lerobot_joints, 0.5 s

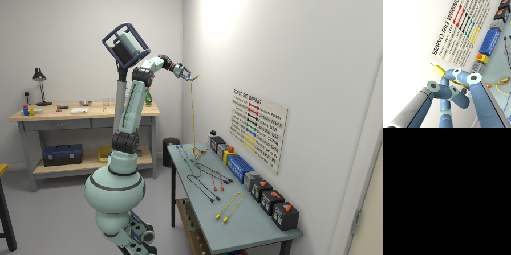R joints -66 17 64 -72 89 -102, 441 356 589, 84 -33 -43, -43 8 -90, 13, tips 0 29 103, 8 0 143, -8 -1 143. Torso joints 266. Base. Camera 4 -1278 795, 24 92 -32, 97 -25 3
{"j1.pos": -65.9, "j2.pos": 17.0, "j3.pos": 63.5, "j4.pos": -72.0, "j5.pos": 89.3, "j6.pos": -101.7, "grip.pos": 9, "thumb_x.pos": 0.0, "thumb_y.pos": 28.5, "thumb_z.pos": 102.5, "index_x.pos": 7.8, "index_y.pos": -0.5, "index_z.pos": 142.6, "middle_x.pos": -7.8, "middle_y.pos": -0.7, "middle_z.pos": 142.7, "t1.pos": 265.7, "forward.pos": 0.0, "left.pos": 0.0, "turn_left.pos": 0.0}

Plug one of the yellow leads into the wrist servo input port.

{"j1.pos": -66.4, "j2.pos": 17.2, "j3.pos": 63.3, "j4.pos": -72.1, "j5.pos": 89.9, "j6.pos": -101.6, "grip.pos": 8, "thumb_x.pos": 0.0, "thumb_y.pos": 28.5, "thumb_z.pos": 101.7, "index_x.pos": -6.0, "index_y.pos": -2.1, "index_z.pos": 134.8, "middle_x.pos": 5.9, "middle_y.pos": -1.3, "middle_z.pos": 135.5, "t1.pos": 265.7, "forward.pos": 0.2, "left.pos": 0.0, "turn_left.pos": 0.0}
